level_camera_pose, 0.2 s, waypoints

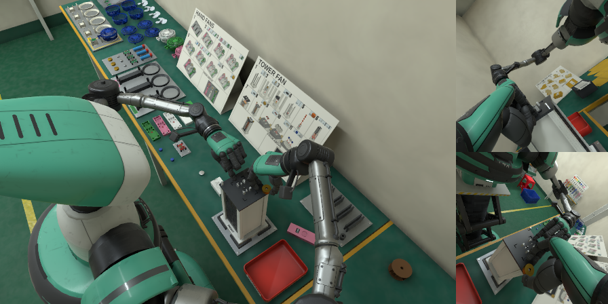R 73 733 448, 2 100 0, -85 1 53, 30, tips 16 23 125, 24 68 125, 6 68 125, -10 40 66, -22 39 59. L -11 744 492, 39 71 -59, -37 71 60, 0, tips 21 -44 80, 17 -47 124, 6 -43 75, -10 -40 66, -22 -39 60. Base. Camera 985, -3 79 61, 100 4 0
R518683362502600500415501553030t500500500i500500500m500500500r500500500l500500500 L497686373539571441463571560000t500500500i500500500m500500500r500500500l500500500 B500500500

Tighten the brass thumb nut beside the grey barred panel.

R518684362501600501400501508026t499503499l500499499 L497687373539571441462570560000i501509496m500500501r500500501
